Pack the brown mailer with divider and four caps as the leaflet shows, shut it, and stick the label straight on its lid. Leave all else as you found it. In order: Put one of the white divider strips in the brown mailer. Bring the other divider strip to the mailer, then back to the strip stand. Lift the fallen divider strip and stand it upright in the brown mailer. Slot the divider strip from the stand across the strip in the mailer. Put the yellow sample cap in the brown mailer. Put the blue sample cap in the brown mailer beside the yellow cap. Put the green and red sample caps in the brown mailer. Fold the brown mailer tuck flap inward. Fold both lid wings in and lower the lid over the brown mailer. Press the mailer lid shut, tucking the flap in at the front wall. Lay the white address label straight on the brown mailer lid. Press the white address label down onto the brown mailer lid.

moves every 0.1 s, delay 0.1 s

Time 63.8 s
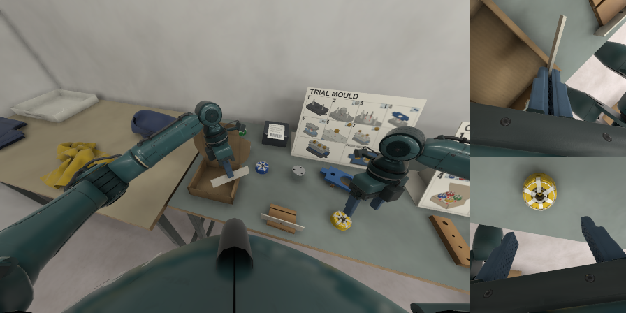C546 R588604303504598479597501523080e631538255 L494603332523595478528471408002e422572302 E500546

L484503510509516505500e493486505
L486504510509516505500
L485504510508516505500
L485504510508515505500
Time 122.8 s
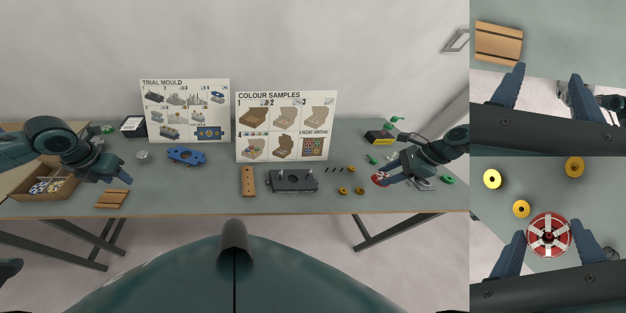C546 R629610338472595516550500586056e630542258 L409599323500598521600501496059e365542251 E500546

R453489490 L493500510511490500500
R450490489 L496499506507493499500
R451491489 L499499502
R451491489
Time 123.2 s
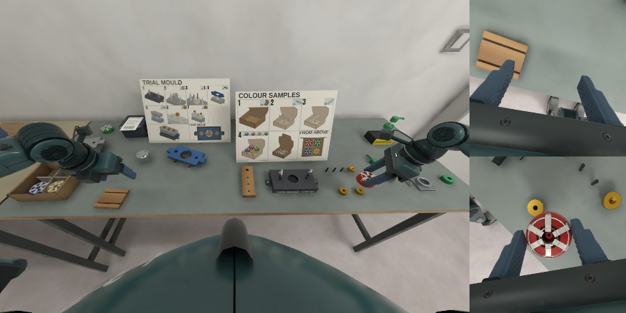C546 R609605334473595516550500586056e632540251 L407598326498595532600500508080e364540248 E500546

R450491489500500500500
R450490490
R450490490
R450490490e499499511
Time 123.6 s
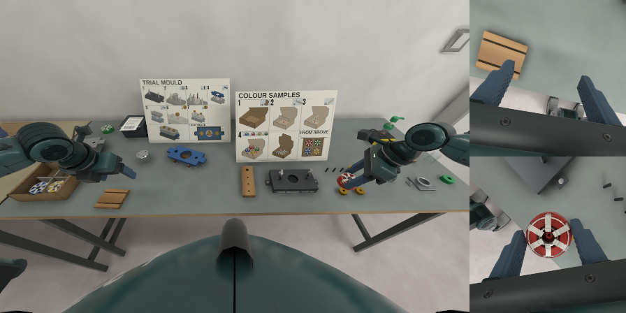C546 R588601329473595517551499586056e632539250 L407598326498595532600500508080e364540247 E500546

R454491490
R472494494
R489498497500500501500
hold
